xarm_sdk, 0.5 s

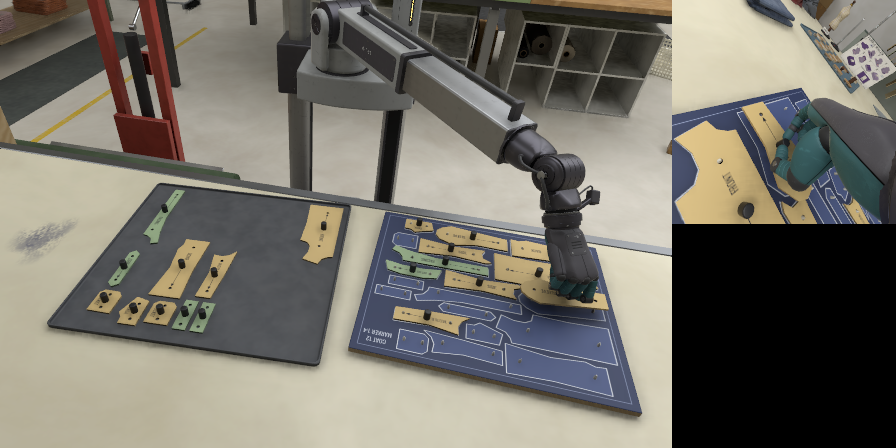R 784 516 44, -1 -1 -100, 93 38 -2, 0, tips 18 36 104, 19 59 104, 7 32 74, -8 29 67, -17 30 59. Base. Camera 1451 154 685, -78 -8 -62, -14 99 4
arm.set_servo_cartesian([784.1, 516.0, 44.0, -178.9, 0.4, 112.1])
arm.set_gripper_position(0)
arm.move_thumb(18.3, 35.6, 104.0)
arm.move_index(19.2, 58.7, 104.1)
arm.move_middle(6.8, 32.2, 73.6)
arm.move_ring(-7.9, 28.7, 67.2)
arm.move_little(-16.5, 30.4, 58.9)
base.move(0.0, 0.0, 0.0)

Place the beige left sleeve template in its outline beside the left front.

arm.set_servo_cartesian([786.0, 520.9, 33.3, -179.0, 0.1, 112.4])
arm.set_gripper_position(3)
arm.move_thumb(17.3, 37.6, 102.0)
arm.move_index(20.0, 53.6, 101.6)
arm.move_middle(6.8, 32.7, 73.0)
arm.move_ring(-7.9, 28.7, 64.2)
arm.move_little(-16.1, 30.6, 60.0)
